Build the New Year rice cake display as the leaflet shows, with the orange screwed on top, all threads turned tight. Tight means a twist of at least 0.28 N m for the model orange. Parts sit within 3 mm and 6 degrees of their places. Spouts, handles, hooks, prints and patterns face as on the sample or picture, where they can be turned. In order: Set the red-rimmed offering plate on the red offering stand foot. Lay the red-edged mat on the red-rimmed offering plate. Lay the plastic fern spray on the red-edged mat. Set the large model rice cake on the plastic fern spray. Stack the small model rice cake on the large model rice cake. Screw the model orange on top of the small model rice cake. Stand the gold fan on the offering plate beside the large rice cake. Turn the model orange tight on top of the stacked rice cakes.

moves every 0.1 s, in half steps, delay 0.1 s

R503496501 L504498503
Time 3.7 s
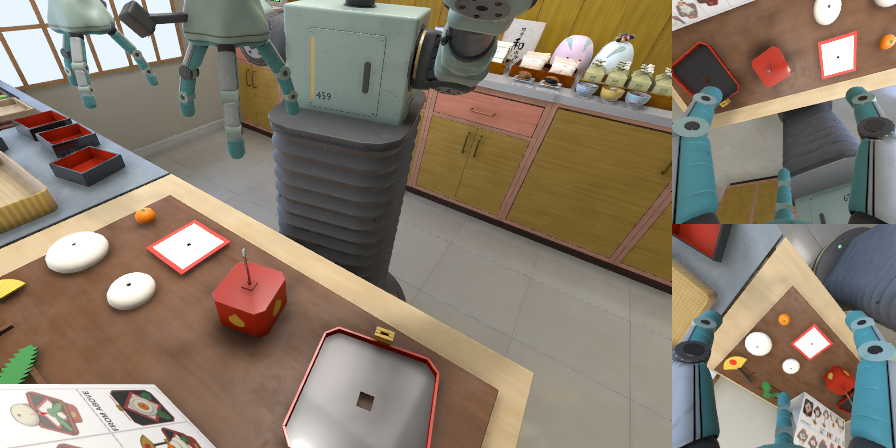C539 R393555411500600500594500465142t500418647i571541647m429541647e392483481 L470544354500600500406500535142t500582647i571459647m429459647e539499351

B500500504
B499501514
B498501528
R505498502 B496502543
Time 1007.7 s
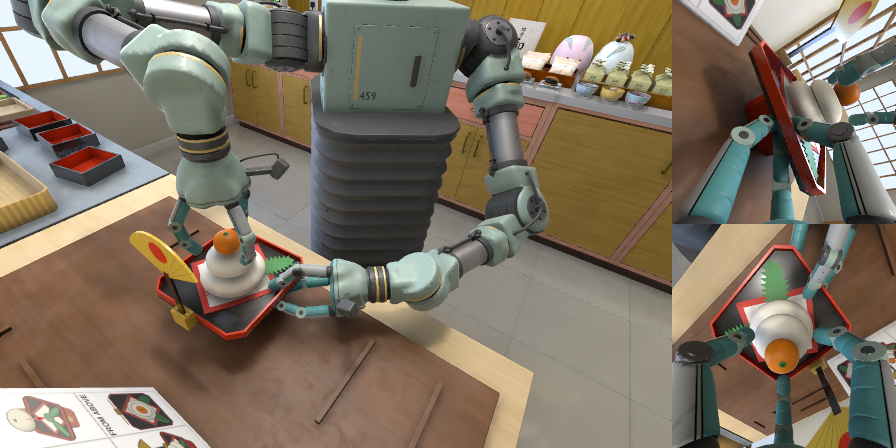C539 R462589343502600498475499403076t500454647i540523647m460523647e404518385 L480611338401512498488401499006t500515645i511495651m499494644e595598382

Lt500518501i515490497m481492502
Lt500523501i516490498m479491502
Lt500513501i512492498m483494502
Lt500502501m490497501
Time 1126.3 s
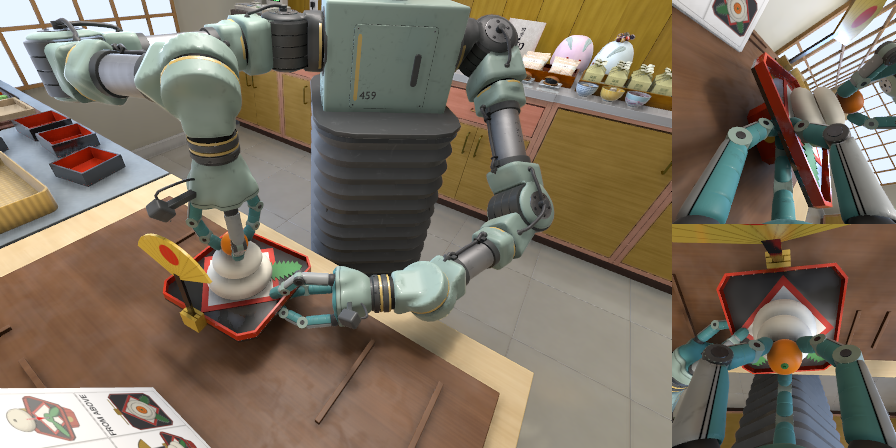C539 R464590343500600500462500592033t500477646i521512646m478514646e405537381 L481611334401513500487401501000t500511645i505495645m495495646e594594378

R500502504501610502500
R500502504501610502500
R500502504500610500500
R500502504500610500500t500532480m538473468
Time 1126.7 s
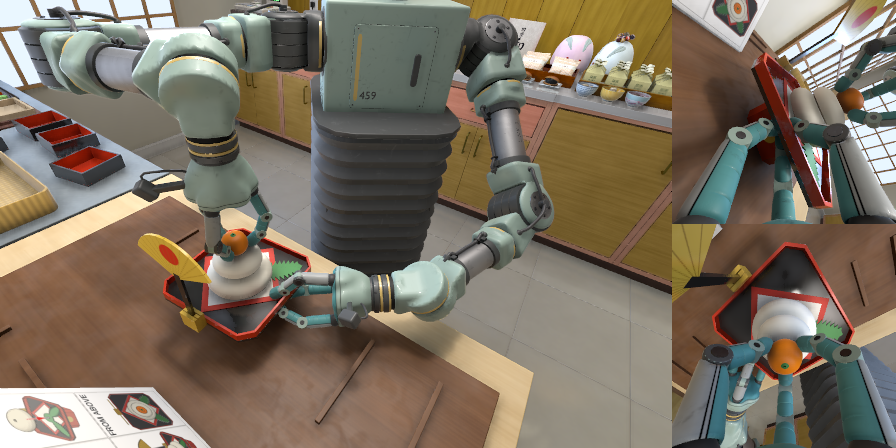C539 R464590343500600500521500598033t500477645i521512646m479515646e405533381 L481611334401513500487401501000t500511645i505495645m495495646e594594378

R500502504500610500500
R500502504500610500500i459480468
R500502504500608500500m537472468
R500502504500604500500
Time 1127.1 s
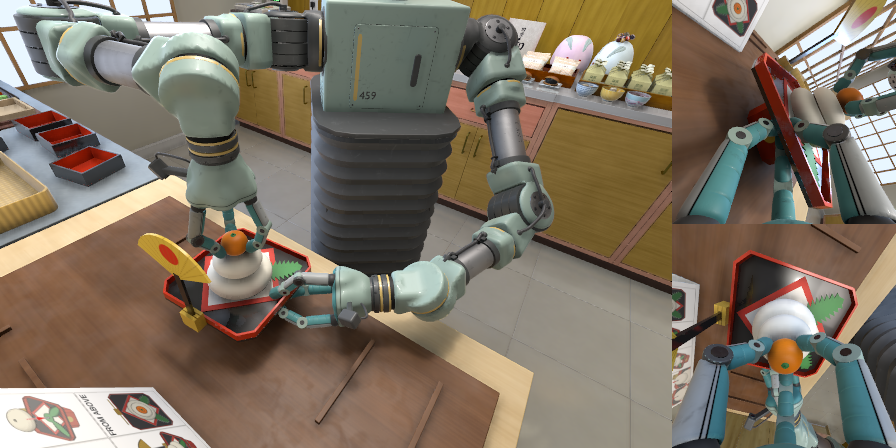C539 R464590343500600500572500569033t500477645i522511646m480515646e405530382 L481611334401513500487401501000t500511645i505495645m495495646e594594378

R500502504502598499500i458481468m536471469
R502502503502590499500
R502502503502582499500
R502502503500572500500
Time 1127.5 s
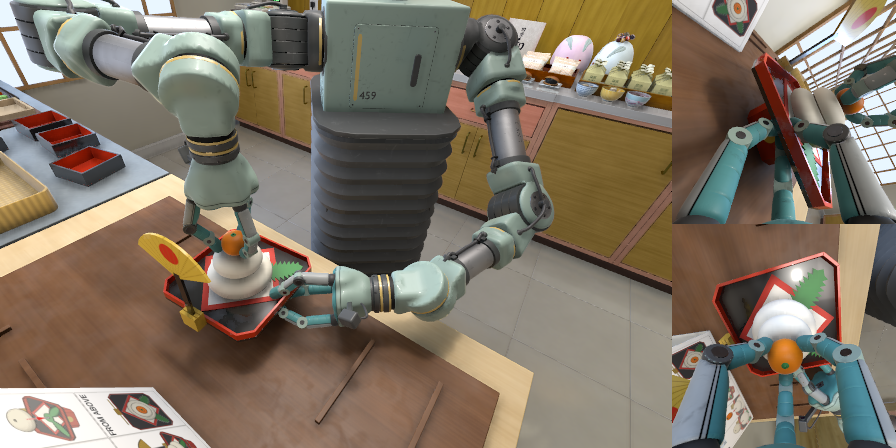C539 R464590343501600500598499522033t500477645i522512646m479515646e405527382 L481611334401513500487401501000t500511645i505495645m496495646e594594378

R501502502501566502500
R501502502501562502500
R501502502500560500500
R501502502500560500500i458482468m536470469
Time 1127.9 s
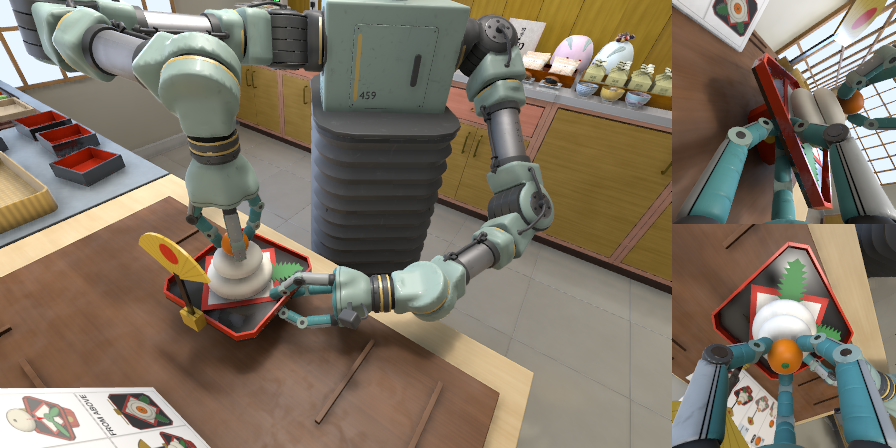C539 R464590343500600500599500484033t500477645i522511646m479515646e406525382 L481611334401513500487401501000t500511645i505495645m496495646e594594378

R501502502500560500500
R501502502500560500500
R501502502500560500500
R501502502500560500500
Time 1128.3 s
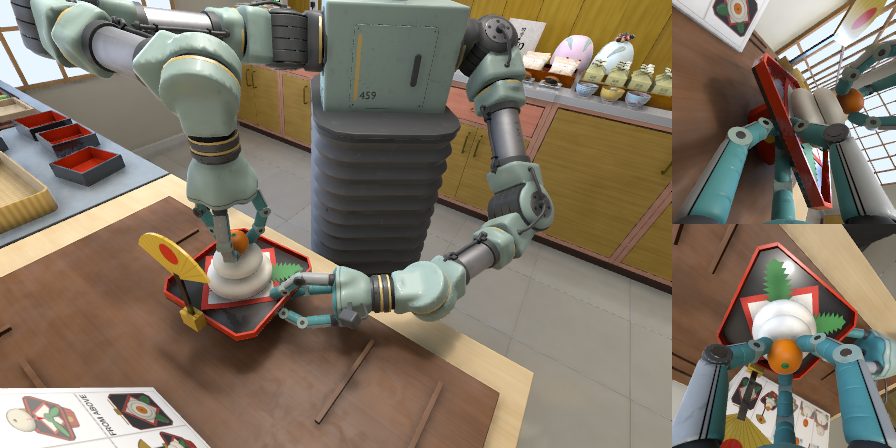C539 R464590343500600500589500454033t500477645i522512646m479514646e406523382 L481611334401513500487401501000t500511645i505495645m496495646e594594378

R501502502500560500500
R501502502500560500500i457483468m535469469
R501502502500558500500
R501502502500550500500
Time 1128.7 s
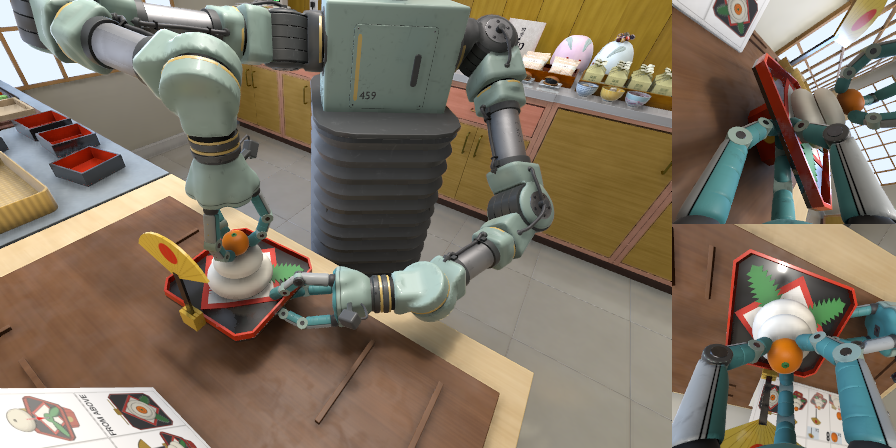C539 R464590343500600500570500429033t500477645i523510646m481515645e406521382 L481611333401513500487401501000t500511645i506495646m496495646e594594378

R501502502500538500500i453487468m532467469
R501502502500530500500i452489467m530466469
R503502501500526500500
R503502501500526500500t501533480i450492467m527464469
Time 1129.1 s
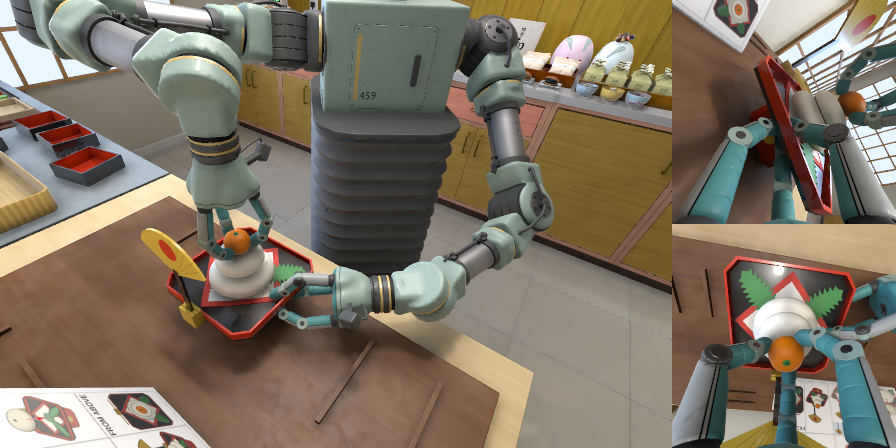C539 R464590344500600500553500415033t500477645i527506646m485516645e406520383 L481611333401513500487401501000t500511645i506495646m496495646e594594378

R502502499498524501500
R500502500498524501500t501533480i448494466m526463469
R501496502500498500500 L502496503500500500500
R501496502500494500500t501533480i447496466m525461469
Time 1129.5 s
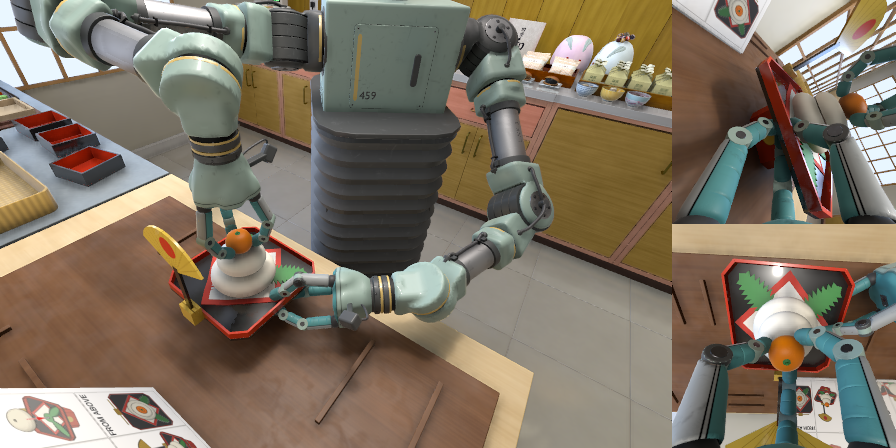C539 R465590344501600501545500410033t500477645i528505646m486517645e407520382 L481611333401513500487401501000t500511645i506495646m497495646e594594378

Rt502533480
Rt502533480i447496465m525461468
Rt502533480m525460468
Rt501529484i450492468m527465470
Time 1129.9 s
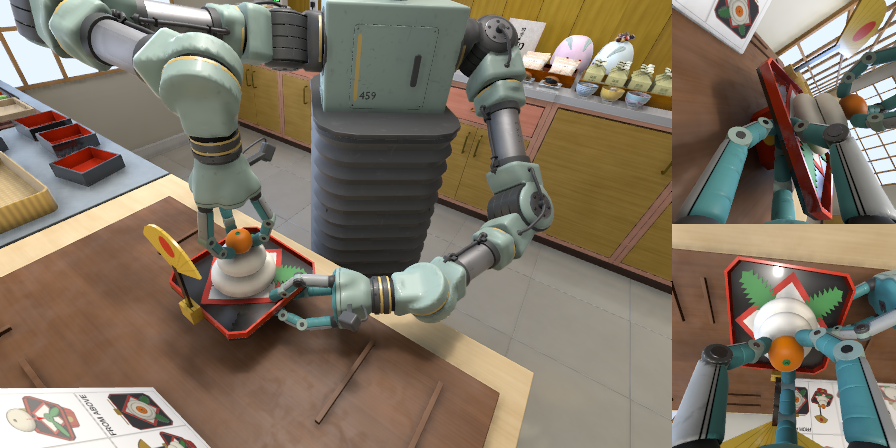C539 R465590344501600501549501413033t500477646i527507646m484516645e407520382 L481611333401513500487401501000t500511645i506495646m497495646e593594378

Rt501513495i476493490m513482491
R501496502498504501500t500499500i500500501m500500501
R503496501498502501500t500499500i501501500m498501500
R504496502498498501500t500498500i501503500m497501500 Lt500473482
R506496501498496501500t500498499i501503499m497501499
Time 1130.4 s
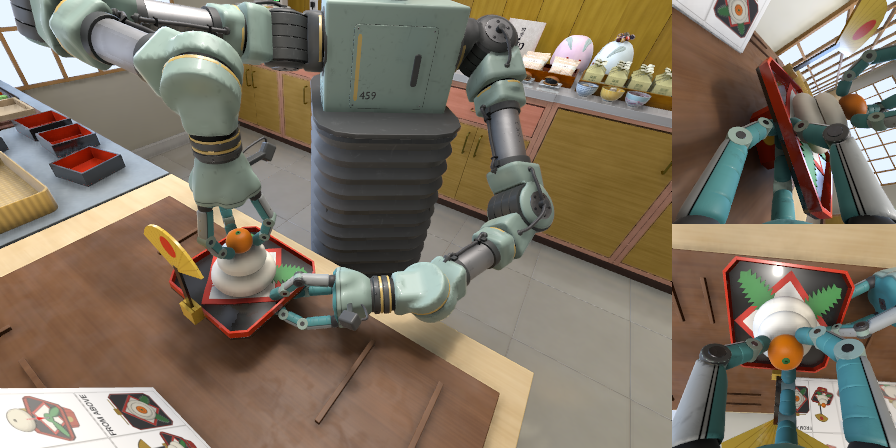C539 R465590344501600501548500412037t500474646i530506647m484517646e407520382 L482611333401513500487401501000t500511645i506495646m496495646e594594378

R507494503498496501500t500490500i506508500m488504501
R507494503498496501500t500488500i505510500m488503501
R507494503498496501500t500491500i502508500m489501501
Rt500498500i499505500
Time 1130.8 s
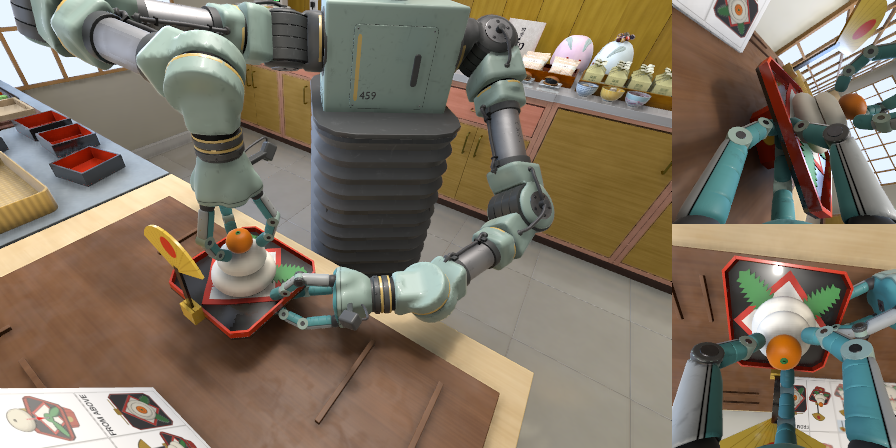C539 R465589344500600500550500413053t500465646i534513646m474519646e407519382 L482611333401513500487401501000t500511645i506495646m496495646e594594378

Ri498502500
hold
Rm499500500
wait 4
R502498503
R502500503
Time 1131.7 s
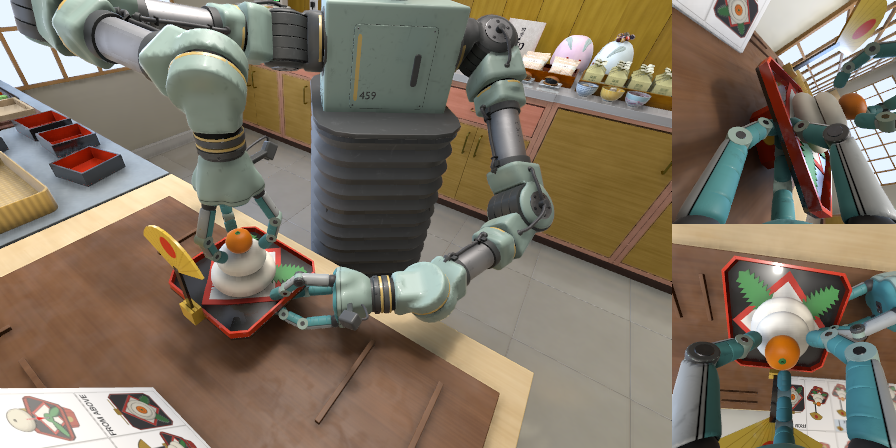C539 R466589344500600499551500414058t500463646i532518646m468519646e407519382 L482611333401513500487401501000t500511645i506495646m496495646e594594378

hold
hold
hold
R503498505t500502500i498499500m502498500
R504502509t500504500i496498500m504497500
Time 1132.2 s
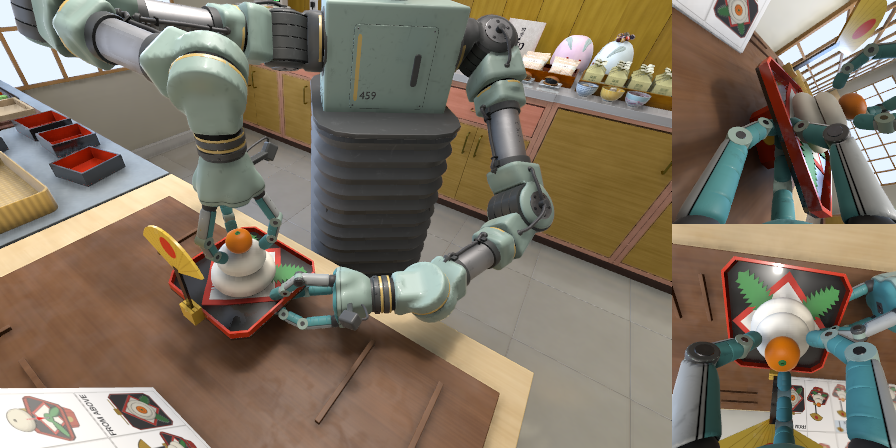C539 R466589344500600499551500414058t500463646i532518646m468519646e407520382 L482611333401513500487401501000t500511645i506495646m496495646e594594378

R504504509i496498500
R504506507t500504500i496498500m504498500
R502504503t500504500i496498500m504498500
R502502503t500504500i496498500m504498500
